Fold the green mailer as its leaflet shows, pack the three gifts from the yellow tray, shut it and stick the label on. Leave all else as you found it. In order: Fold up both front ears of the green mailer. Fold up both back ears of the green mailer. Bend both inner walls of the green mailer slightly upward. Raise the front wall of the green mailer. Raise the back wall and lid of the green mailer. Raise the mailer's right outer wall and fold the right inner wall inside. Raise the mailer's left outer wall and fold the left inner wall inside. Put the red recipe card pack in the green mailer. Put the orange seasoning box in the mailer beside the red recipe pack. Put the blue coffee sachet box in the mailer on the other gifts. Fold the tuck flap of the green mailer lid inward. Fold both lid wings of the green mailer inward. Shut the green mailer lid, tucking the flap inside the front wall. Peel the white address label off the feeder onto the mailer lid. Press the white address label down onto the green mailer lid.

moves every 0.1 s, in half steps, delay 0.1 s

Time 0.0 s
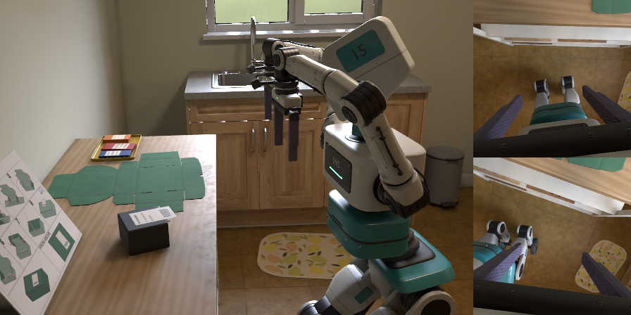C520 R527637709500600500478500597128e589594745 L531631616500600500478500598128e571579554

hold
R500496500 L500496500
R500488500e500488500 L500488500e500488500
R500478500e500476500 L500478500e500476500
R500468500e500466500 L500468500e500466500
R500460500e500462500 L500460500e500462500
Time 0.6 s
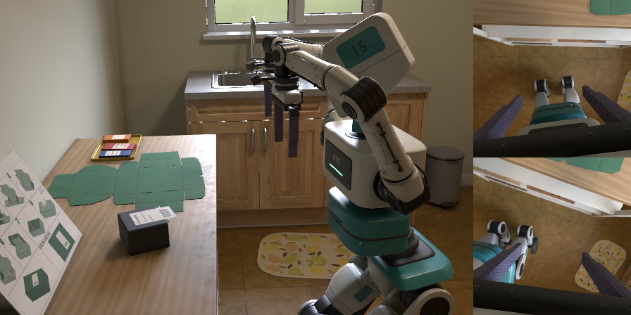C520 R527633709500600500478500597128e589589744 L531626616500600500478500598128e571575554

R500450500e500456497 L500450500e500458503
R500452500e500456497 L500452500e500458503
R500458500e500458500 L500458500e500460500
R500460500e500460500 L500460500e500460500
R500460500e500460500 L500460500e500460500
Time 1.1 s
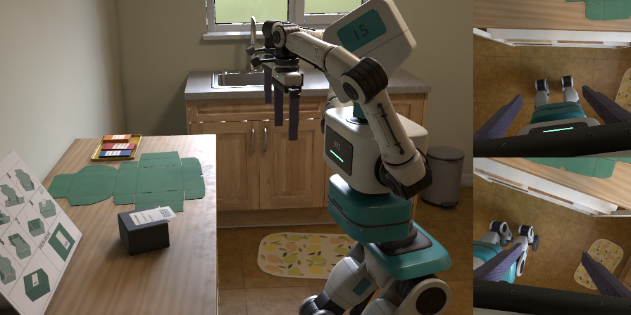C520 R527620709500600500478500597128e589577744 L531613616500600500478500598128e571563554

R500458500e500460500 L500460500e500460500
R500462500e500460500 L500462500e500460500
R500462500e500460500 L500460500e500460500
R500462500e499462501 L500462500e500460500
R500460500e499460501 L500460500e500460500
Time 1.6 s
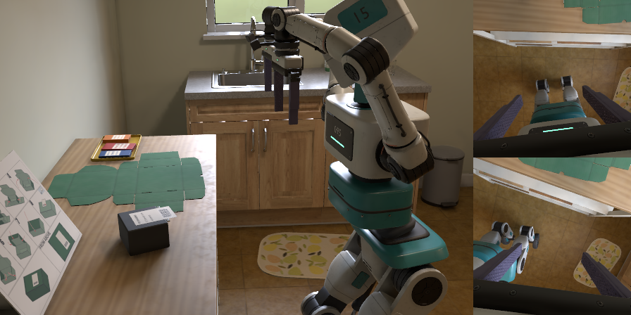C520 R527609709500600500478500597128e589566744 L531602616500600500478500598128e571552554

R500460500e500460500 L500460500e500460500
R500460500e500460500 L500460500e500460500
R500462500e500460500 L500462500e500460500
R500460500e500460500 L500462500e500460500
R500462500e500460500 L500462500e500460500
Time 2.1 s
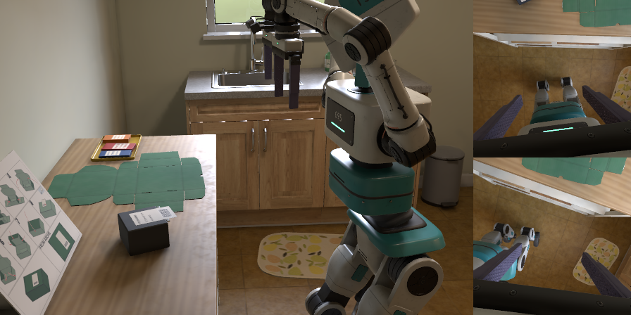C520 R527598709500600500478500597128e589555744 L531591616500600500478500598128e571541554

R500460500e500460500 L500460500e500460500
R500460500e500460500 L500460500e500460500
R500466500e500462503 L500466500e499460499
R500476500e500468506 L500476500e498464496
R500488500e500482503 L500488500e500480497
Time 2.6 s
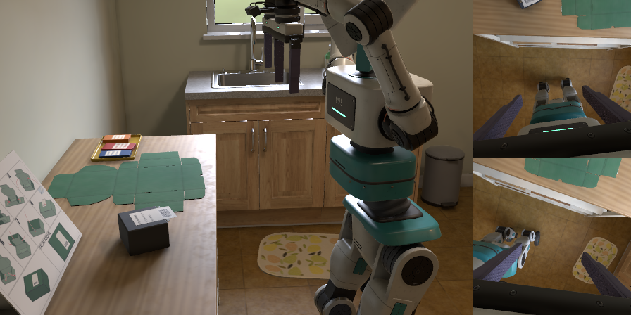C520 R527588709500600500478500597128e589545745 L531582616500600500478500598128e571530554

hold
hold
hold
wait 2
B500500498
B500500493
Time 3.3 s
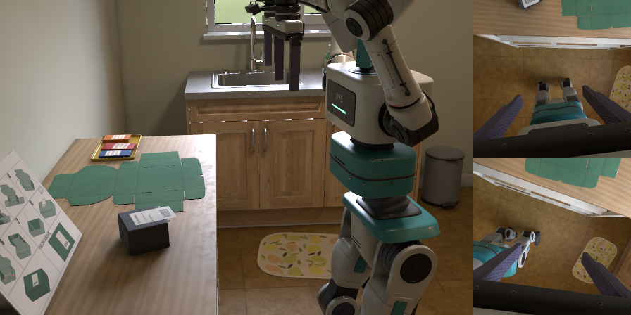C520 R527588709500600500478500597128e589544745 L531581616500600500478500598128e570530554

B500500485
B500500476
B500500468
R501500501 B500500461
B500500454
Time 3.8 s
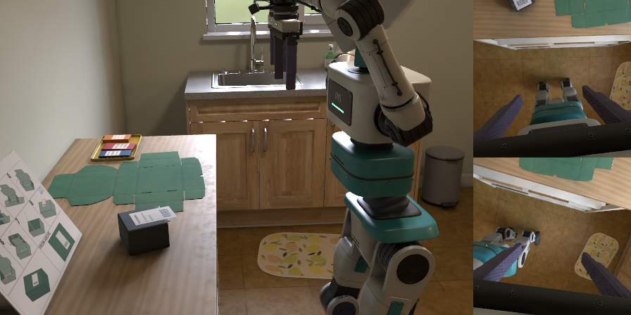C520 R534588715500600500486500599128e601544746 L530581622500600500486500599128e563530558

R501500501 B500500448
L500498503 B500500442
B500500436
R501498501 B500500431
L500500500 B500500427
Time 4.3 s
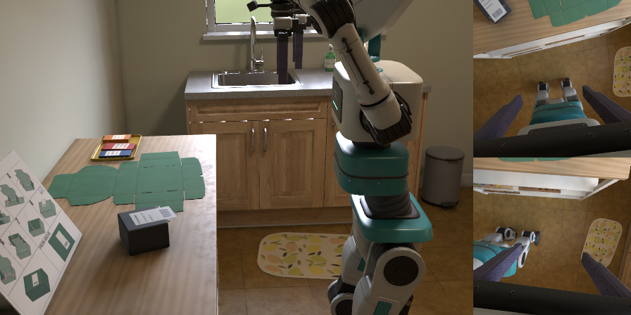C520 R554588729500600500508500600128e627545744 L530581639500600500508500600128e547530570

B500500424
R500500500 B500500421
B500500419
B500500419
B500500419
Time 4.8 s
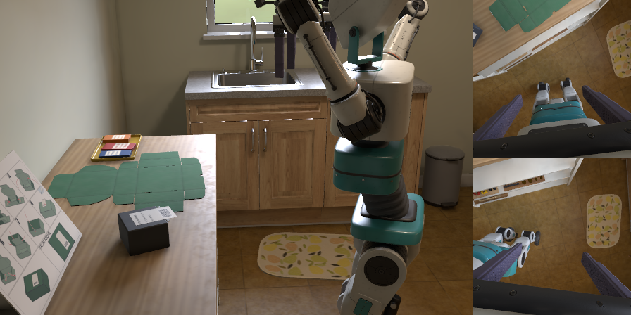C520 R585588740500600500537500593128e660545732 L535581661500600500537500593128e531530590

B500500419
B500500420
B500500423
B500500426
B500500430
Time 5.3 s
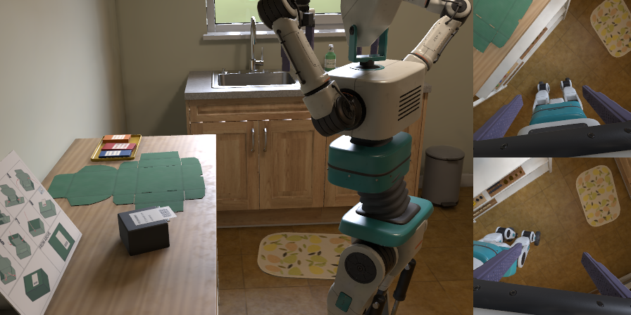C520 R619588741500600500563500577128e687545712 L547581681500600500564500577128e522530614

B500500434
B500500439
B500500445
B500500452
B500500459
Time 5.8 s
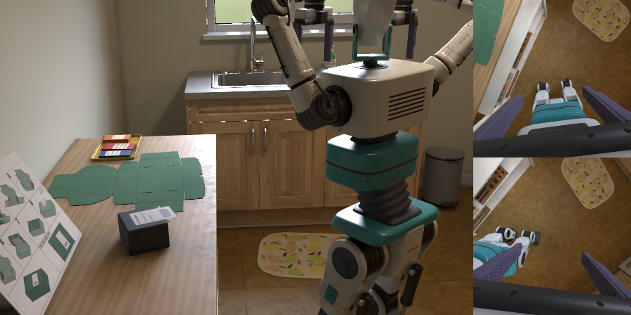C520 R644588735500600500580500560128e703545691 L561581693500600500580500560128e521530633

B500500466
R499500501 B500500474
L499500499 B500500482
R497500500 B500500489
B502500496
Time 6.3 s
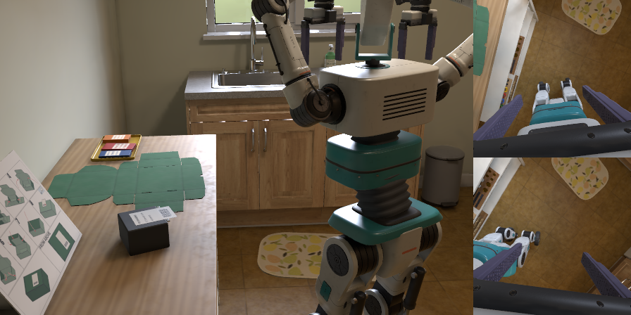C520 R655588730500600500586500552128e708544682 L567581698500600500586500551128e521530641

B508500500
B518500501
B529500501
B539500500
B548500500
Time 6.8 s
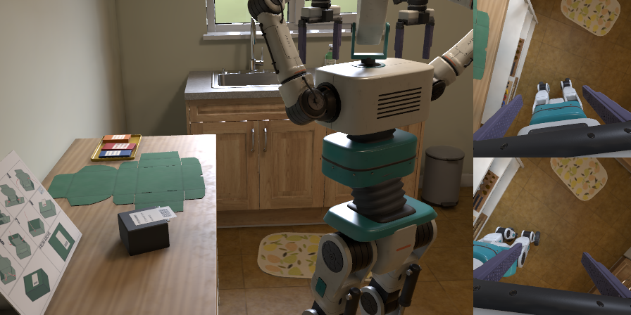C520 R650588738500600500586500552128e702544692 L563581705500600500586500551128e515530651

B555500501
B560500501
B564500501
B566500500
B566500500
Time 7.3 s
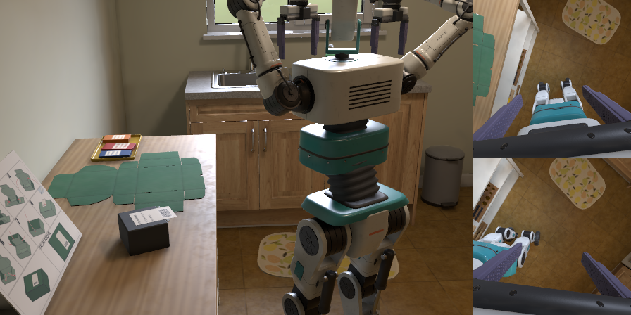C520 R633588766500600500586500552128e684544722 L546581733500600500586500551128e498530679

B564500501
B560500501
B555500501
B548500501
B541500500
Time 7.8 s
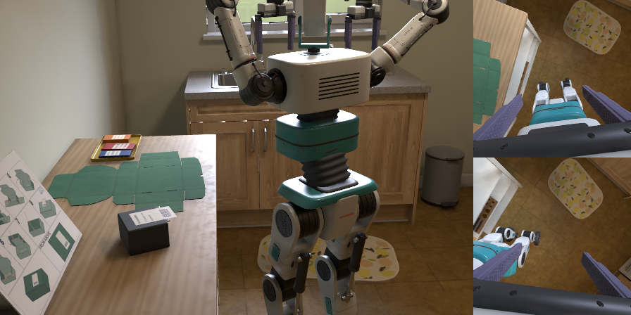C520 R616588795500600500585500552128e668544749 L529581762500600500586500552128e481530707

B532500500
B521500500
B510500500
B502500502
B499500509
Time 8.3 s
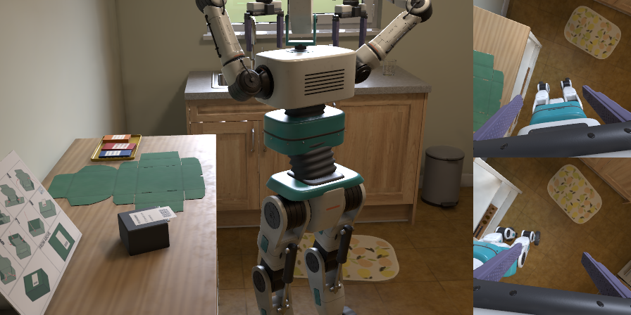C520 R609588806500600500585500552128e662544758 L522581773500600500586500552128e476530715

B499500517
B500500525
R497500503 B501500533
L499500499 B501500541
B501500548
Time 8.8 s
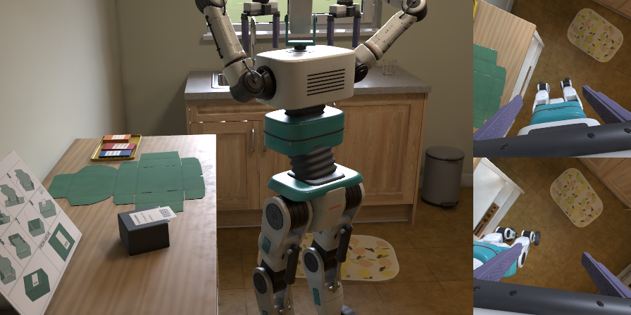C520 R600588810500600500580500560128e656544769 L517581769500600500581500559128e476530706

R499500499 B500500554
B500500560
L499500499 B500500566
B500500571
R497500500 B500500575
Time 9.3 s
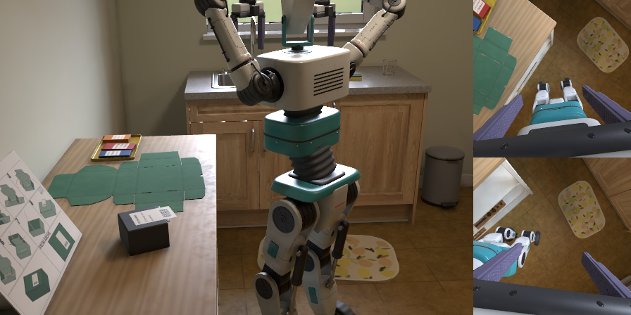C520 R576588816500600500565500576128e639544790 L503581757500600500565500576128e478530686

B500500577
B500500579
B500500581
B500500582
B500500581
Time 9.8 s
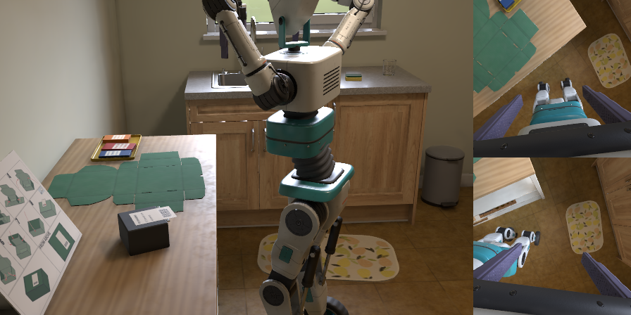C520 R542588815500600500539500592128e610544809 L491581737500600500539500592128e488530662

B500500580
B500500578
B500500575
B500500571
B500500566
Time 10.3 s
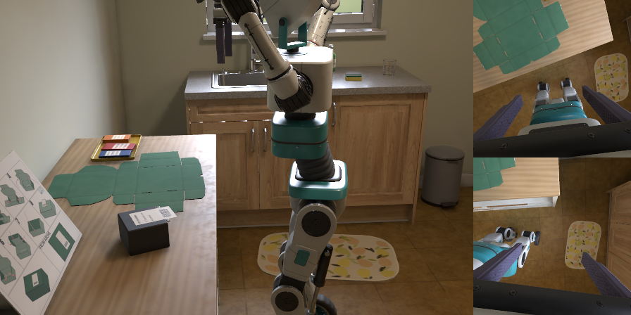C520 R511588805500600500510500599128e578544819 L485581715500600500510500599128e504530642

R501500501 B500500561
B500500555
B500500549
B500500542
B500500534
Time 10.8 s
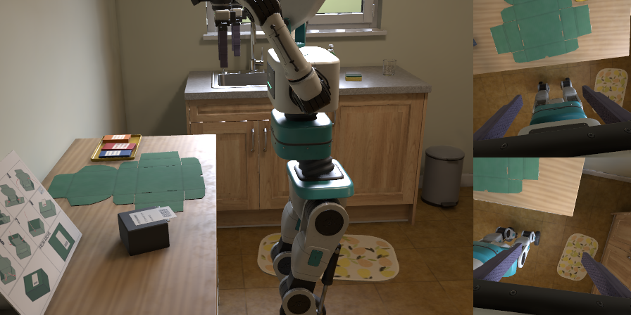C520 R491588792500600500488500599128e555544820 L485581699500600500489500599128e519530632

L500500503 B500500526
R501500501 B500500518
B500500510
R501500501
hold
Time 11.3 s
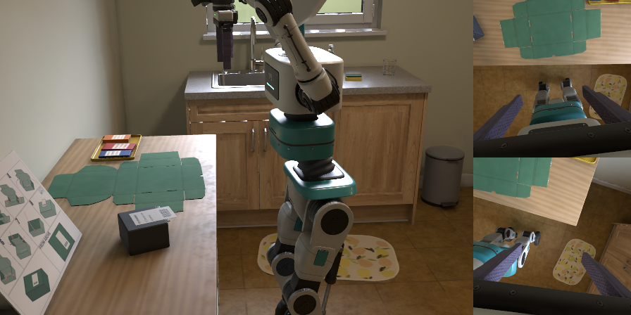C520 R485588787500600500481500598128e548544820 L486581693500600500481500598128e523530630

hold
hold
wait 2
L502502504504498498500
L503506511508494497500
L504508520515490492500
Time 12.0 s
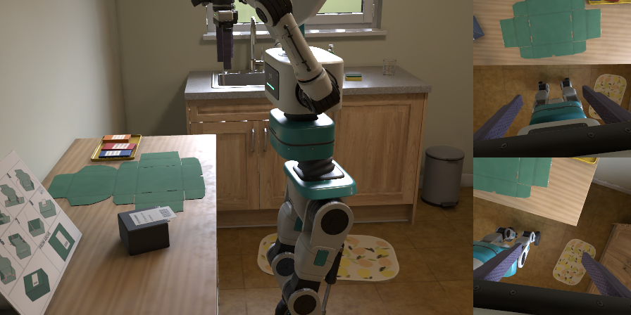C520 R485588787500600500481500598128e548544820 L486581694501600502480498598128e523530629

L507510528522486488500
L509512538526480483500
L510508545530474479500
L512502552537468474500
L511496556541462467500
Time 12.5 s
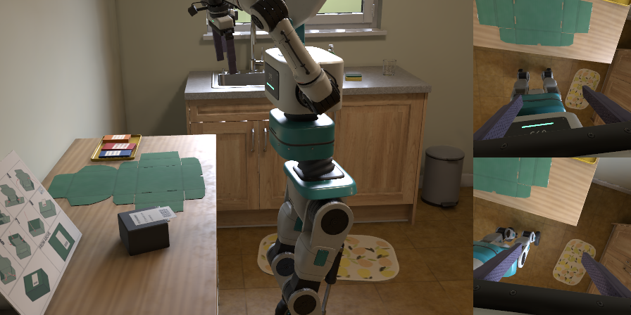C520 R485588787500600500481500598128e548544820 L488584704513595527461480590128e518535622

L508484559545456460500
L501472561547452451500
L491460557548446441500
L475448548548440430500
L458440534547436419500
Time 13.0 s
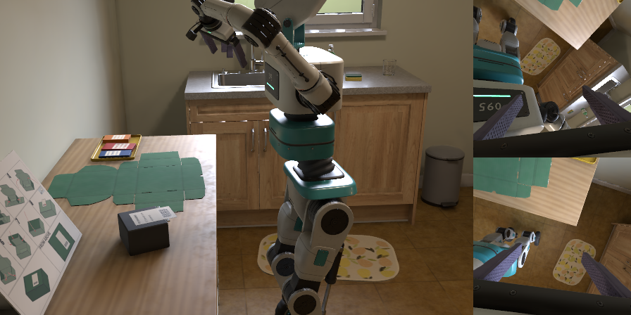C520 R485588787500600500481500598128e548544820 L488577720527564572416480550128e512546609

L436438520547434410500
L412442501547434402500
L389456477546434390500
L368482452546434382500
L357514428547434375500
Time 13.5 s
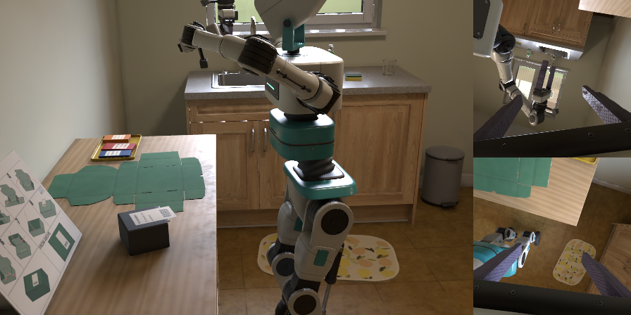C520 R485588787500600500481500598128e548544820 L465563720502507600419559497128e511564594

L354554407548436371500
L361600389548438365500
L380646376548438362500
L414682372546436363500
L436664395537440379500e522548476
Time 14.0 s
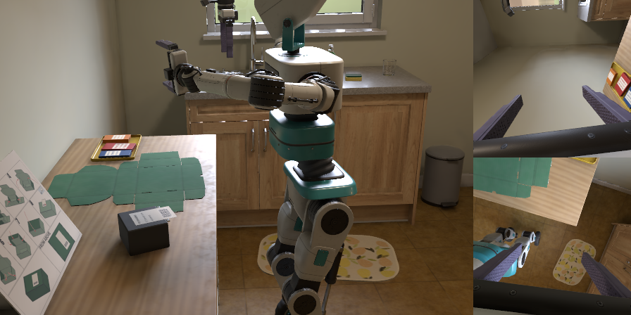C520 R485588787500600500481500598128e548544820 L429589692443503582533592520128e519585580

L444618427527444403500e494502503
L455588448518446416500e478476518
L474580452515446421500e475474521
L498584446512446424500
L518594435510446427500
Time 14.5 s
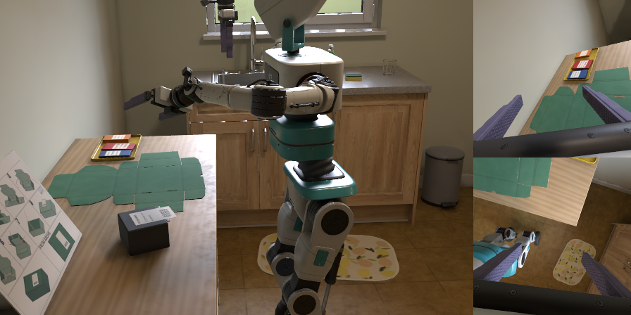C520 R485588787500600500481500598128e548544820 L418620673428548551568532566128e515582583

L538598432505446429500
L554592433503448432500
L565578438500450438500
L571564443496454442500
L576552450493458448500
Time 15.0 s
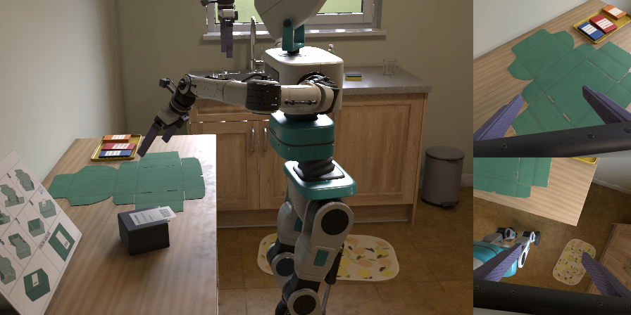C520 R485588787500600500481500598128e548544820 L431644656453585523534494594128e513580585

L575540457494462454500
L569528463491466459500
L565518467490470464500
L558512475492474468500
L549506479493480475500
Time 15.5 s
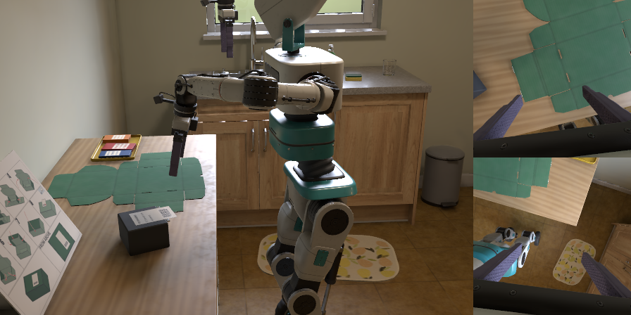C520 R485588787500600500481500598128e548544820 L451652645486599506498494600128e511578587

L539502484493486480500
L529502489494490486500
L518500492497492492500
L508500497498496496500
hold
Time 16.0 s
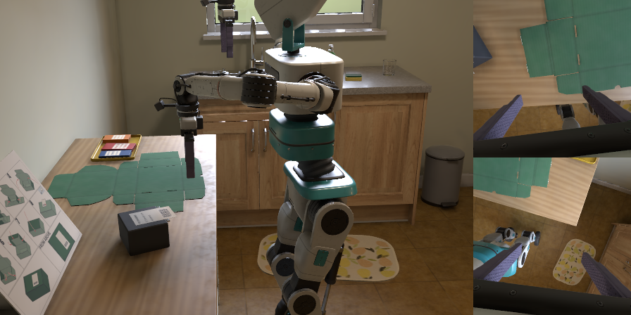C520 R485588787500600500481500598128e548544820 L459653641499600500486500599128e511578587

hold
hold
hold
R499502504499502501500
R498506509496504502500
R493512513492508500500
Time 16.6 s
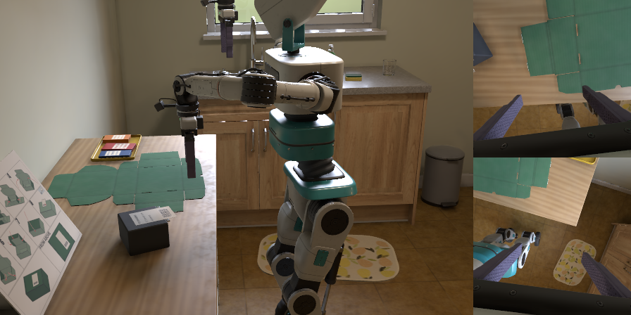C520 R485589788499600499483501598128e549546821 L459653641500600500486500599128e511578588

R489516517490510502500
R488522522487512502500
R487530523485514502500
R483536525482514502500e497554538
R480544522480516501500e490562540
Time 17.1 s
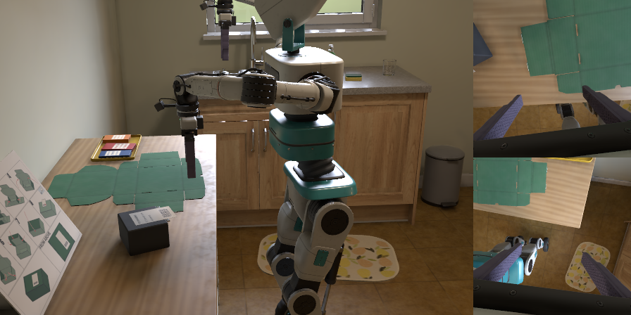C520 R481596793497599485494515599128e549556829 L459653641500600500486500599128e511578587

R474552517480516498500e487564537
R471558508480514498500e480568533
R467564500479512497500e473574532
R464570489480510495500e463576529
R459572476483506492500e451574523
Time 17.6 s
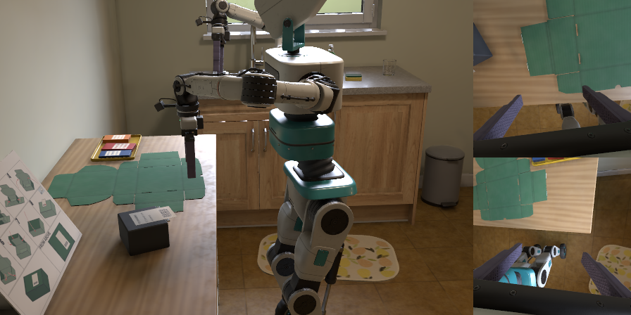C520 R473612795496594465508535593128e543576838 L459652641500600500486500599128e511577587

R457572464486502492500e443568515
R457570450488500492500e435564508
R458568440491498492500e425560502
R460564431495494493500e418550495
R463558425501492493500e416538485
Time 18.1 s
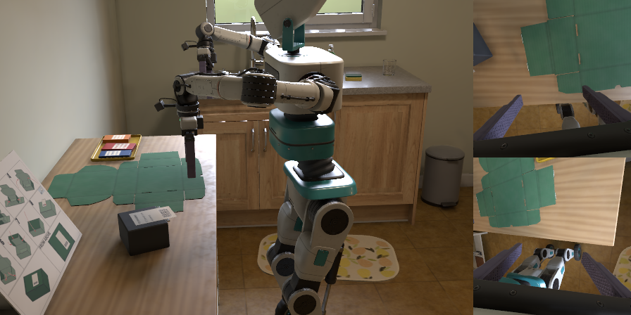C520 R461631781505589455510544589128e524593840 L459653641500600500486500599128e511578588

R465552422505490494500e414526478 Le501498501
R470548423508488497500e415516474
R471542425513486501500e416502467 Le499500501
R477540430516488501500e425490464 Le501500499
R479534443517490505500e433482460
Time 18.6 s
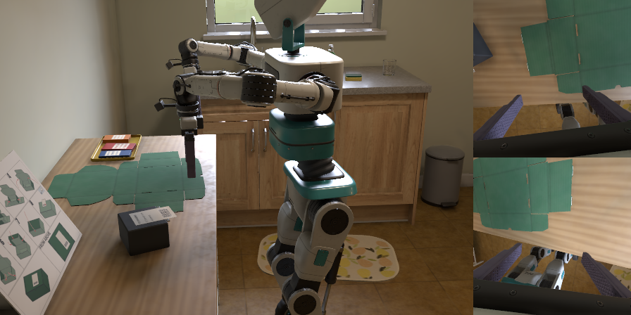C520 R453644760512593465501535594128e500596832 L459653641500600500486500599128e511577588

R481530453520490508500e440474462 Le500500500
R481524461520490508500e447466460
R480520471522490509500e453466460
R482516481520492510500e463470466
R485512486519494509500e469466466
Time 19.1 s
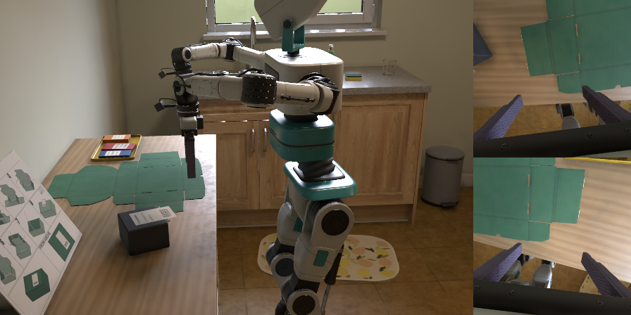C520 R448651750507599486490515598128e486588821 L459652641500600500486500599128e511577588

R486510492516496509500e476468470
R484506496514496508500e482474475
R487504499512496508500e486478479
R490504499509498505500e492482488
R494502500504500504500
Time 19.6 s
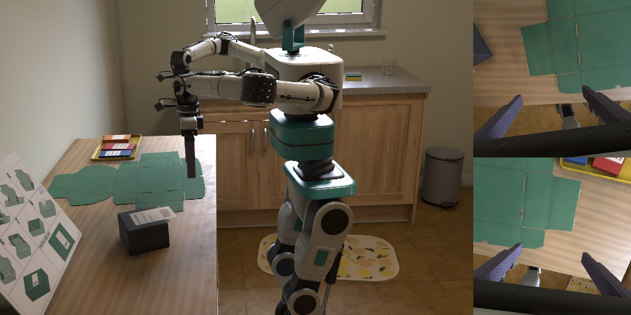C520 R444653749501600499486501599128e481581815 L459653641500600500486500599128e511577588

R497500500503500503500
hold
hold
R500506500500500500460 L500506500500500500460
R500538497500500500460 L501538499500500500460
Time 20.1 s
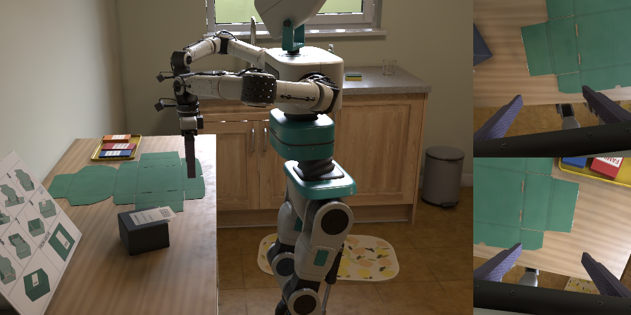C520 R444653749500600500486500599128e481580814 L459653641500600500486500599128e511578588

R501568493500500500460 L503568497500500500460
R501552493500500500460 L503552497
R501518499500500500460 L501518499
R501500501499500501460 L500500500500500500460
R500508500499500501460 L500508500500500500460
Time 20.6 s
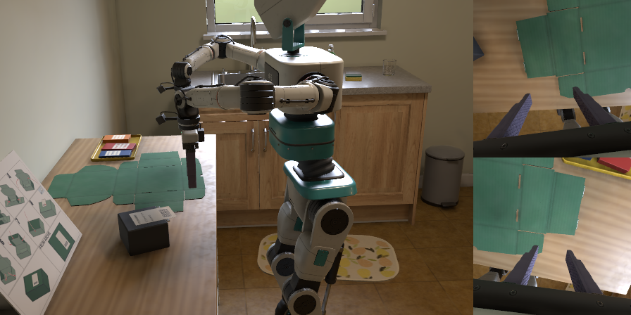C520 R444663748500600500486500599041e479584814 L459663641500600500486500599070e510582587

R500548494499500499460e491512492 L500548500500500500460
R501586490e484522485 L501586499500500500460
R501582490e484528485 L501584501500500500470
R502558491 L500558506
R502528491 L499528510
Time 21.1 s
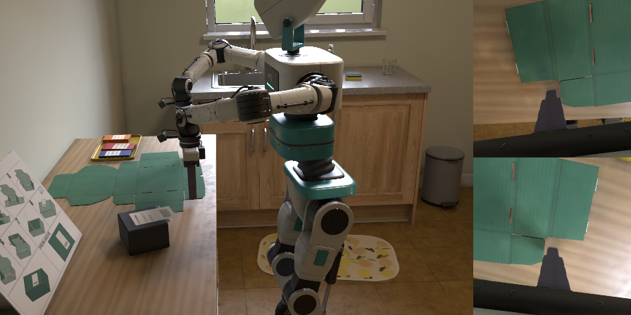C520 R444679746501600500486500599000e476589811 L460679641500600500486500599000e507589588

R501508490 L499508513
R501500490 L498500514
L498498514
L499494510
L498488509503500500500
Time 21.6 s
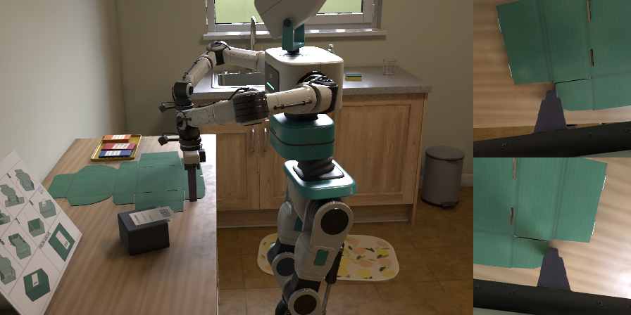C520 R444681745500600500486500599000e475590809 L459680644500600499486501599000e505590590

L498476509510500501500
R501500496 L496468513519500503500
L498462520526500505500
L496458529531500504500
L495460538531500504500
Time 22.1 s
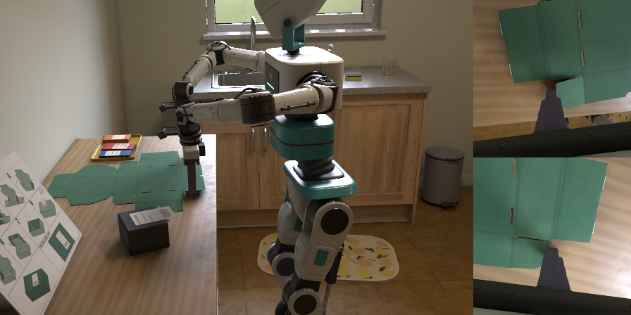C520 R444681745500600501486499599000e475590809 L459672646498599515485485598000e512590584

L493468546526500505500
L493480556
R501500493497498500500 L491494563503502500500e464488530
L489510566494500497500
L489516563490500499500
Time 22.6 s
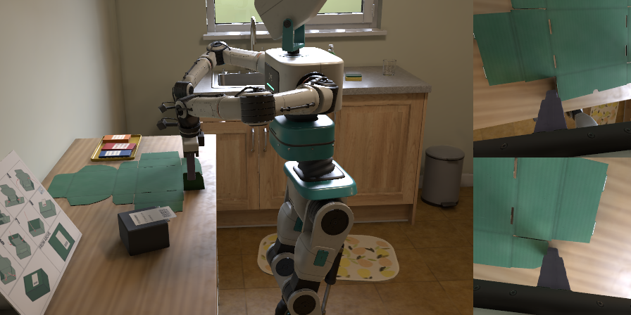C520 R445681745500600500485500599000e475591810 L457668661497597523486476596000e507588589

R500498500500500500500 L493530558493500499500
R500500500 L494546548
L494552533
L497548519501500501500
R500500494 L499528507
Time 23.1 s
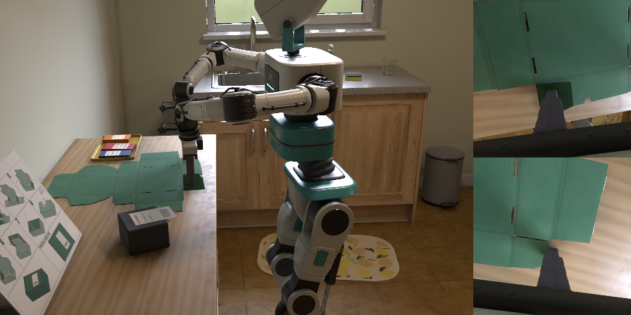C520 R445680745500600500485500599000e475590810 L455679672497598520486479597000e498593598

R501500490 L500508503
R501496487
R501488487
R502476486490500499500
R502468483480500498500e521490527 L500508503
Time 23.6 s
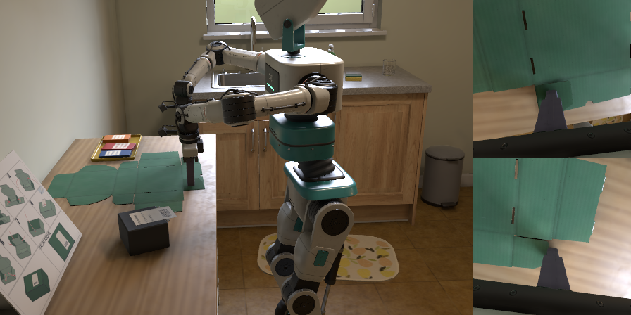C520 R445678744500600500486500599000e475590810 L455679672497598520486480597000e498593598

R503462476471498496500
R504460469467498494500
R505464459469500496500
R506470452474500495500
R509482443
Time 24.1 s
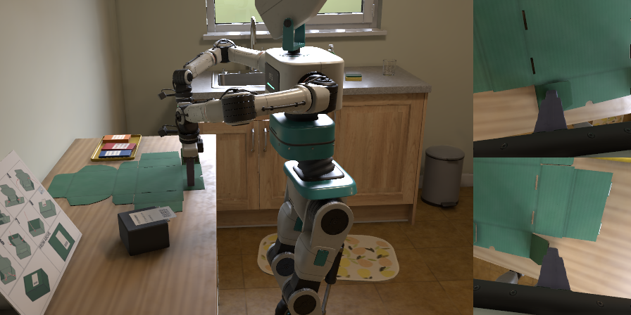C520 R446668737503597475486525596000e481590817 L455679672497598520486480597000e498593598

R507492442499500499500
R507504439507500501500
R507516439511500502500e456488438
R509534443e462496441
R506546452
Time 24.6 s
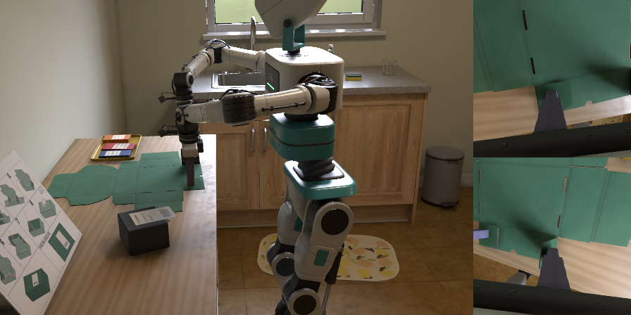C520 R448670720503598480486520597000e471588803 L455679672497598520486479597000e498593598

R504552466
R505548480 L501508501
R509530490 L511508500
R520510493500498500500 L524508498
R539508490500496500500 L545508495501498499500
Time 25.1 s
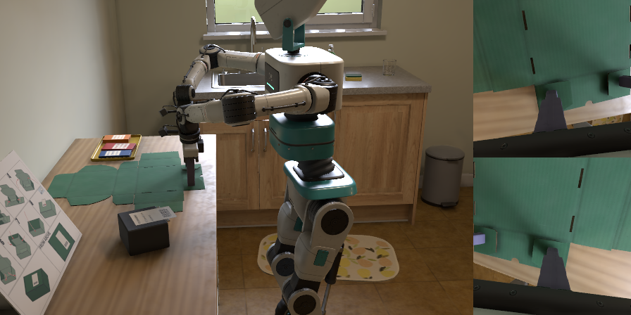C520 R450679715503598480486520597000e468591798 L457679672496598520486479597000e499593597

R552508488499496499500 L558508490501496499500
R557508488499496499500 L562508489501496499500e526494472
R555508488 L560508490
R545508490500496497500 L549508494500498497500
R532508492 L537508496
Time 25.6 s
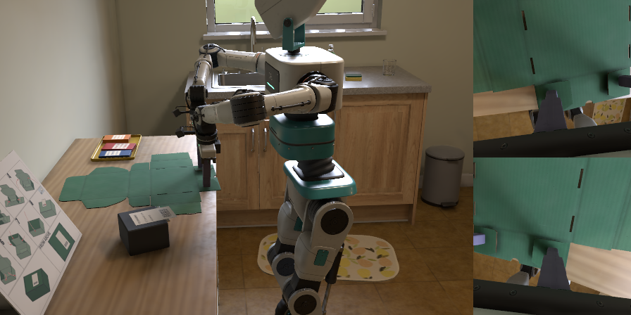C520 R463679712503598480483520596000e468591797 L471679669495598520483479596000e505591590

R518506495 L521506498
R510500498 L510500498500500497500
R502480504504500498500 L502480491494500497500
R489456512511500502500e500464492 L495456482489500498500
R470442521517500505500e499452486 L482442470484500496500
